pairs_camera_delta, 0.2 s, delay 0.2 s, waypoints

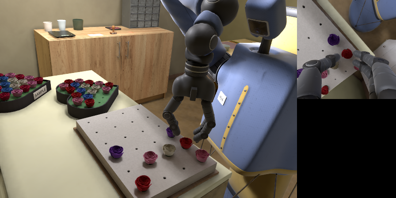R 112 93 683, -5 90 44, 98 13 -14, 36, tips 0 -30 177, 15 29 178, -15 29 178. Base. Camera 1256, 8 -89 -44

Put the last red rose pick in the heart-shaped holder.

position x=+1 y=+2 z=+2 rotation rx=-0.2 ry=-0.1 rz=-0.1 grip=-1 thumb thumb_x=+0 thumb_y=+1 thumb_z=+0 index index_x=+0 index_y=-1 index_z=+0 middle middle_x=+0 middle_y=-1 middle_z=+0 | base forward=+0 left=+0 turn_left=+0.0
